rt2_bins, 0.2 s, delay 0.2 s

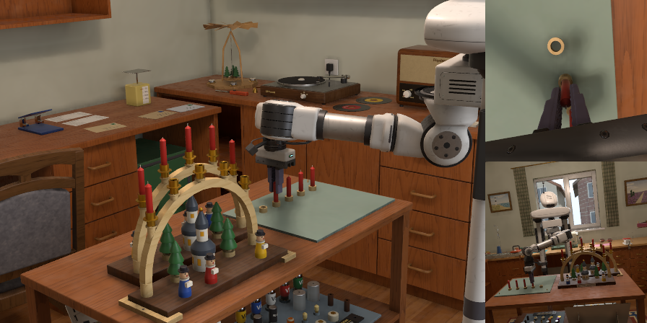R 768 -206 62, 0 0 -100, 98 -18 0, 13. Base. Camera -143 1484 706, 50 -82 -28, -86 -51 -3

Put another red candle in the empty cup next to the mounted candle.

0 125 135 154 128 128 128 255 128 128 128
